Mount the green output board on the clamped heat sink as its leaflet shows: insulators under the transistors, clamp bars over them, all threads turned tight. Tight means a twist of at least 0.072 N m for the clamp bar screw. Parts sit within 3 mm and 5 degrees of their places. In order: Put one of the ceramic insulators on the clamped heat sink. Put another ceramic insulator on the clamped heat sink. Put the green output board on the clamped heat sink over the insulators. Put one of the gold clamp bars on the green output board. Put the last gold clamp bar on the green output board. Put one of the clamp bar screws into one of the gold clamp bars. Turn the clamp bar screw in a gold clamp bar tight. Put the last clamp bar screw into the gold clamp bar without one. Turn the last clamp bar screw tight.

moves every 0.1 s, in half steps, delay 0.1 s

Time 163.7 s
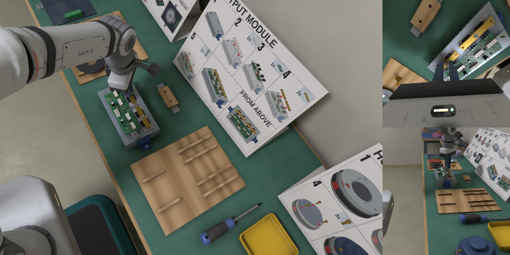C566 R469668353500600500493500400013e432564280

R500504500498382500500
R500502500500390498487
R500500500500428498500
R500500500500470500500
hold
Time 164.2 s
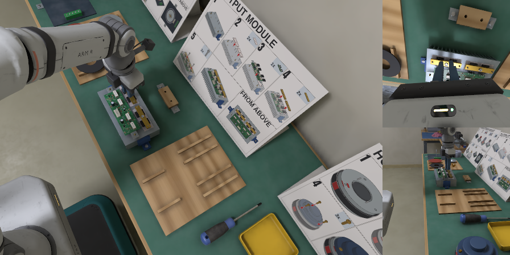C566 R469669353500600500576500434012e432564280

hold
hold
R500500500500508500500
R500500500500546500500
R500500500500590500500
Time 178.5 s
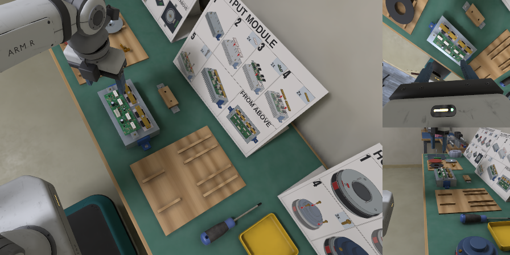C566 R461637337500600500597500476070e420555257

done
